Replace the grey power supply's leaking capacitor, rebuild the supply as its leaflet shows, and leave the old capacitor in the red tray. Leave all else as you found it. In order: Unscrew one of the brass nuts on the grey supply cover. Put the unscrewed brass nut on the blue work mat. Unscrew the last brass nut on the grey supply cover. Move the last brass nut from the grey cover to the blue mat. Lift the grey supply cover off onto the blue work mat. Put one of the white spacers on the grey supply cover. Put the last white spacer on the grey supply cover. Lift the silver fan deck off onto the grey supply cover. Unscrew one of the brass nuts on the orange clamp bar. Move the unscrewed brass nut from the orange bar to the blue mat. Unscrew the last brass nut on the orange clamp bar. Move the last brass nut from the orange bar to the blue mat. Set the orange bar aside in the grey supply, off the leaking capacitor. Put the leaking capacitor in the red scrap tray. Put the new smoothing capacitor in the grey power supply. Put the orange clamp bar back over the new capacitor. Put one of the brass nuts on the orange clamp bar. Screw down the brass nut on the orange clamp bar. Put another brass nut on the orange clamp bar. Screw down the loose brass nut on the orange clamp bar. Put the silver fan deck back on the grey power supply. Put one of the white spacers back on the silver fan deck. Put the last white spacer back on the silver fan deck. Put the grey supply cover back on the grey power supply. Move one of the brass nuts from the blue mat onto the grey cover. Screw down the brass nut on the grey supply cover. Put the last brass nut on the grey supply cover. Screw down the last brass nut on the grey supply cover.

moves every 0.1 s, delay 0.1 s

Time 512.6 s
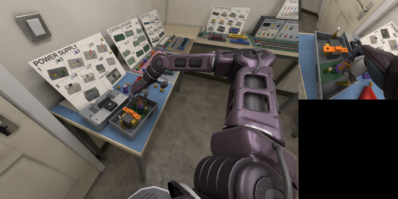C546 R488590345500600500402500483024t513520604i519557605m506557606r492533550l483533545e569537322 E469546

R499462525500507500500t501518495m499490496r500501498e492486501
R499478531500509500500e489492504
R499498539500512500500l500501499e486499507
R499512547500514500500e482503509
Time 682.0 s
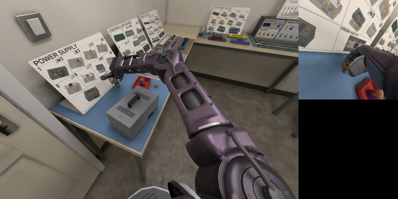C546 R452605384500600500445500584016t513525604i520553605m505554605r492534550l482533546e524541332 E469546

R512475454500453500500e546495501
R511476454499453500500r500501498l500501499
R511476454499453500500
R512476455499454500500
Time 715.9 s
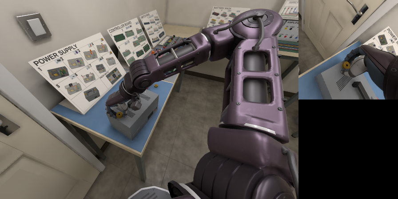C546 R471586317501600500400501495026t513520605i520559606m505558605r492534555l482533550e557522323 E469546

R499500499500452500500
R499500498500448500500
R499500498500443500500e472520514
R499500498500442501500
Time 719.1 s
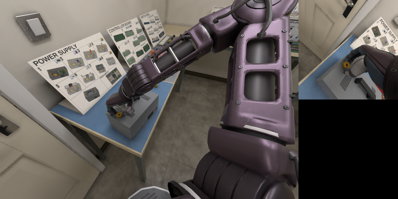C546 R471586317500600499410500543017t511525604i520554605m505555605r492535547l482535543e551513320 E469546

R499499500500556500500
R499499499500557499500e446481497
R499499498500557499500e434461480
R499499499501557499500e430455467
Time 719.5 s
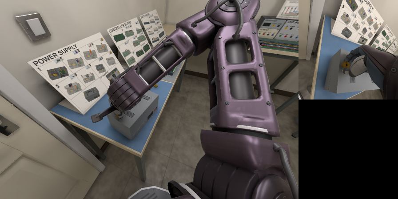C546 R471586317500600499463501593017t512525604i520554605m505554605r492535547l482535542e533508320 E469546

R499499499501558499500e434463463
R500499499501558499500e444480470
R500499499500557499500e453490474
R500500499500557499500e458494475
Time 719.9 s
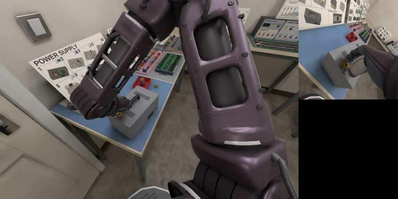C546 R471586317499600500539500592017t513524604i520554605m505554605r492535547l482535542e511498308 E469546

R499499499500557499500e463499479
R499499498500553499500e469501482
R499499498499535500500
R499499498500515500500
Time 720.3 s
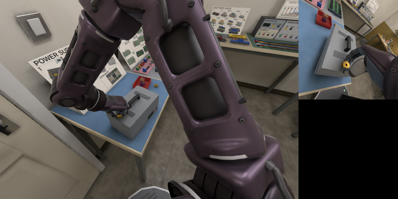C546 R471586317500600500588500547017t513525604i520554605m505554605r492535547l482535542e499497300 E469546

Re498499498
hold
hold
hold
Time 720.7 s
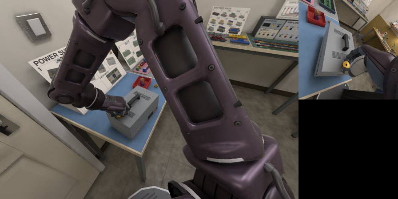C546 R471586317500600500589500545017t513525604i520554605m505554605r492535547l482535542e498497300 E469546

R500499499500498500500t500506499i499496499m500497499
R500499499500492500500t499500500i500500501m500499500
R500500499500474500500t500498500i500502500m500502500
R500500499500455500500t500498500i500503500m500503500
R500500499500444500500e528491506
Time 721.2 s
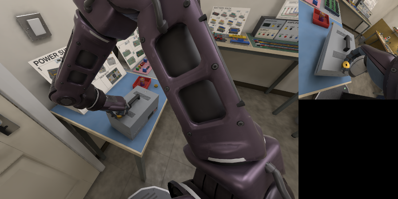C546 R471586317500600500582500557019t513523604i520555606m505555605r492535547l482535542e500496300 E469546

R500499498500440500500e541500522
R500499499500440500500m500501500r500500501l500499501
R499500500500441501500m500501500r500498502e554513531
R499500499500441501500t499499500r500499505l500498504e564528539
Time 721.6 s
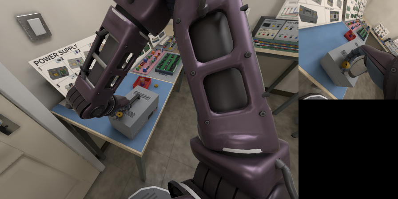C546 R471586317500600500517500599023t513522604i520558605m505557605r492535547l482535543e514495306 E469546

R499500498500441501500e575547545
R500499500500441501500r500500503e577557537
R500500501501443501500r500500502e569553522
R500500500501446500500r500500502l501500501e554539509
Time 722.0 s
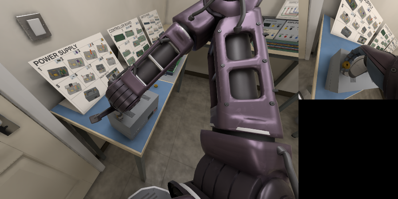C546 R471586316500600499433501574024t513521604i520558605m505558605r492534552l482533546e547515323 E469546

R499500499501449500500l501499502
R499499500500453500500r500500502
R499499501500456501500r500500502e515518502
R499499501500457501500l500500501e509528508
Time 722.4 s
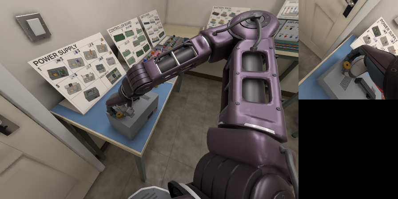C546 R471586317501600500401501515024t513521604i520558605m505558605r492534554l482532548e557523323 E469546

R499500500500455501500
R499500499500452500500
R499500498500449500500l500501501
R499500498500445500500
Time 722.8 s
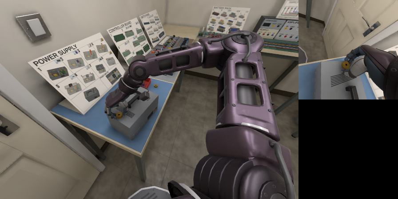C546 R471586317501600500411500455024t513521604i520558605m505558605r492534555l482532549e554534328 E469546

R499500499500442501500e461514512
R499500499500441501500e456501508
R499499498500448501500e457492504
R499499498501469500500
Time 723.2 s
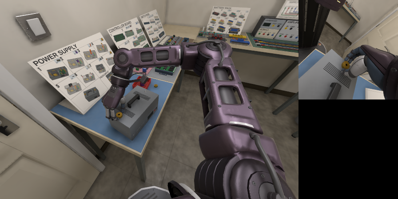C546 R471586317500600499468499405024t513521604i520558605m505558605r492534555l482533550e538536331 E469546

hold
hold
hold
R500500499500501500500t500503500i500496500m500497500e500495499
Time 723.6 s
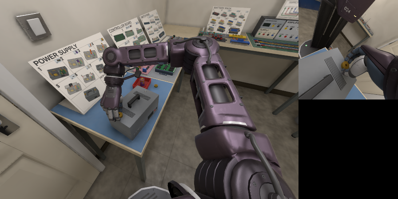C546 R471586317500600500485500401025t513521604i520558605m505558605r492534555l482533550e536535331 E469546

Rt500504500i500494500m500495500e501492498
R500500498500502500500t500504500
R499500498t500499500i500499500m500495500
Rm500495500e501496499
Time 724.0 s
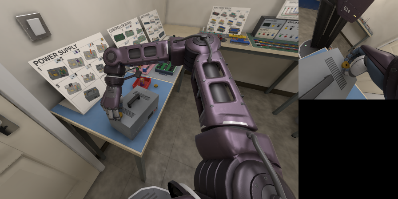C546 R471586317500600500484500401020t512522605i520554606m505554605r492534555l482533550e536533331 E469546

R499500499500503500500t501507499i499495499m500498499
R500500499500514500500t502519495i499489497m500494497r500500498l500500498
R500500500500526500500t502522493i498488496m500492496
R500500500501541500500m500492496r500500497l501500498
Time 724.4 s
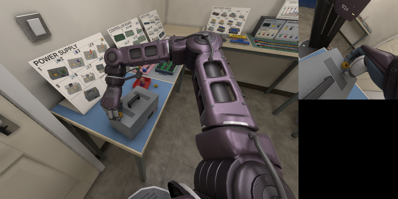C546 R471586317500600500472499404017t512523604i520553606m505553605r492534554l482533549e540532330 E469546

R500500499501552500500t504522493i498487496m500490496l501501498
R500499499500557500500t505524491i498485495m499489495r500500498e538483486
R500499499499557500500t506526489i497484494m499487494r500500498l500500498
R500499498500550500500t507527489r500500498l500500498e517465482
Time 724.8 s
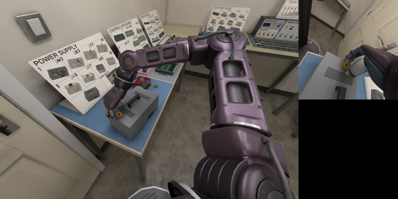C546 R471586317500600501423501436016t510524604i521552606m505553605r492534552l483534547e551529328 E469546

R499499498500541501500i496484494r500500498
R499500498500536500500r500500498l500500498e489451478
R500499498500527500500
R500499497r500501498l500501498
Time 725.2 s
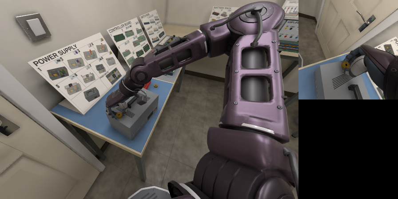C546 R470586317500600500400500496015t510524604i521552606m505552605r492534550l482534544e551510318 E469546

R500499498500504500500
Rt509528488
hold
R499500498500502499500r500501499
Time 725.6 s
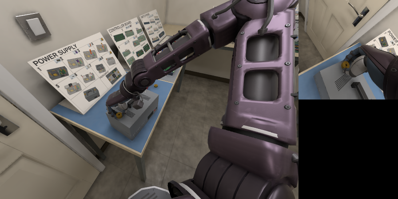C546 R471586317499600500400500503015t510525604i521552606m504552605r492535548l482535543e551508317 E469546

R500500497500510499500e499498499
R500500497500519499500e504506503
R500500497500525500500e508516508
R499500497501526500500e506522512
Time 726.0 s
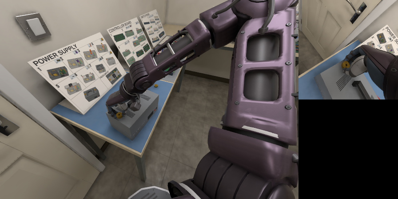C546 R471586317500600499402500520015t510525604i521552606m504552605r492535547l482535543e552510318 E469546

R499499498501526500500t510527488i497483493r499501500e502523513
R499499498500526500500e496519512
R499499498500527500500
R499499497500526500500
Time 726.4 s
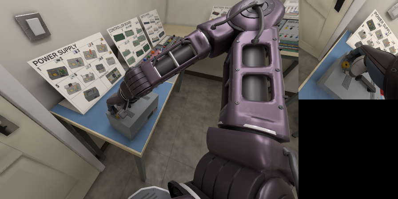C546 R471586317500600499415500553015t510525604i522552606m505552605r491536547l482535543e550516322 E469546

R498499497501526500500
R498499497500526500500
R499499498500526499500e472488497
R499499499500526499500
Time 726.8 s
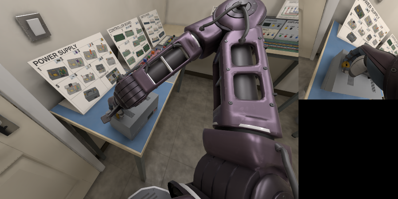C546 R471586317499600499438500579015t513525604i522551605m505553605r491536547l482535543e541514323 E469546

R499499499500526499500e469482491
R499500498500527500500e467477487
R499499498501527500500e465473481
R499499499501525499500t508527489i495483493m500485493e469479483
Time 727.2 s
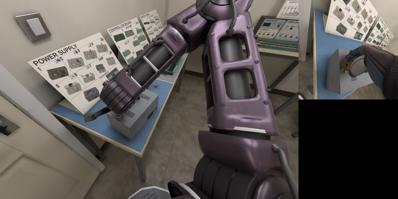C546 R471586317499600499469500595014t512525604i522551605m505553605r491536547l482535543e529505318 E469546

R500500499500496500500e506504503
R500500499e518512510
hold
hold
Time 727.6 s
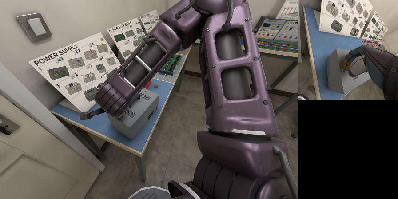C546 R471586317499600499471500596015t514525604i523551605m506553605r491536547l482535543e531506319 E469546

hold
R499499498500510500500e489495496
R499500498500519500500e476485487
R499500498500525499500e468478479
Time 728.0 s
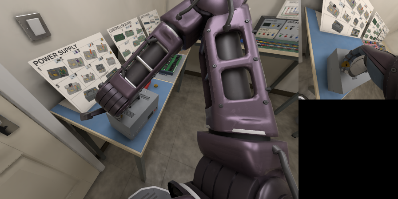C546 R471586317499600499478501597015t514525604i523551605m506553605r491536547l482535543e526504317 E469546

R499500498500525499500e470482480
R499500498500520500500t510527488
R500500499500494500500e508504505
hold
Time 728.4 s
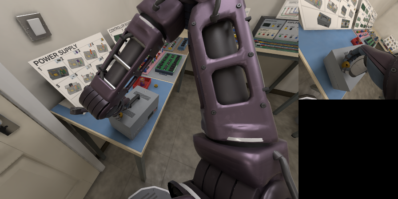C546 R471586317499600499505501600014t511525604i523550605m506554605r491536547l482535543e519499312 E469546

hold
Rt509528488i494483492
hold
R499499499500500500500t506517494i495489495m499491496
